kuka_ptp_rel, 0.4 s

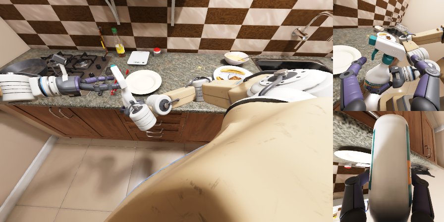R joints 49 27 -76 120 -19 -99 11, 463 -154 113, 82 -12 -56, 14 99 -1, 44, tips 0 -30 146, 0 30 146. L joints 83 1 -71 46 -55 46 154, 445 -120 288, -26 -94 -24, -92 16 36, 105, tips 0 61 146, 0 -61 147. Torso joints 534. Camera 75 -50 554, 43 -39 -81, -67 -74 0

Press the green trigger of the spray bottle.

R: GRIP(29.0)
L: PTP_REL {A1 -0.60, A2 -3.01, A3 -0.16, A4 -1.75, A5 1.33, A6 -1.33, A7 0.17}
L: GRIP(78.1)
L: SET_thumb({thumb_x 0.0, thumb_y -14.2, thumb_z 0.0})
L: SET_index({index_x 0.0, index_y 15.4, index_z -0.4})
